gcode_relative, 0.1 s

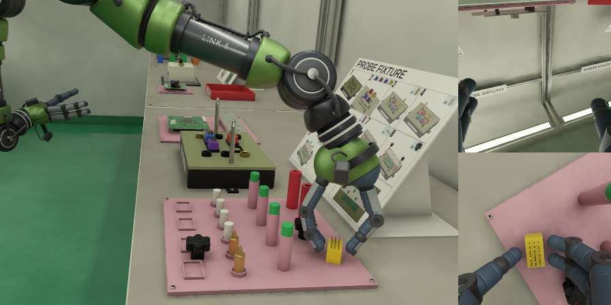R 621 -400 27, -5 -13 -99, -92 40 0, 29, tips 0 -23 145, 12 23 147, -12 22 147. L 148 365 80, 91 27 31, -32 94 14, 126, tips 0 75 145, 12 -74 147, -12 -74 147. Base. Camera 355 -961 325, 17 94 -28, 99 -16 6

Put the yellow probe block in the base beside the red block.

G4 P0
